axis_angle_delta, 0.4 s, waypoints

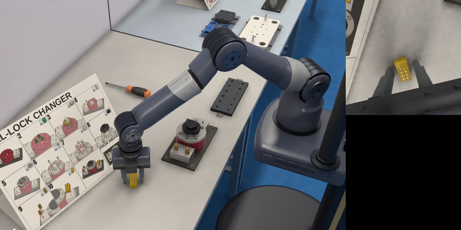R 473 427 18, 0 0 -100, -88 -47 0, 40. Base. Camera 5 1190 1069, 30 -69 -66, -91 -40 0

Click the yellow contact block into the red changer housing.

position: 0.0 0.0 0.0; gripper: 1.2
base: 0.0 0.0 0.0
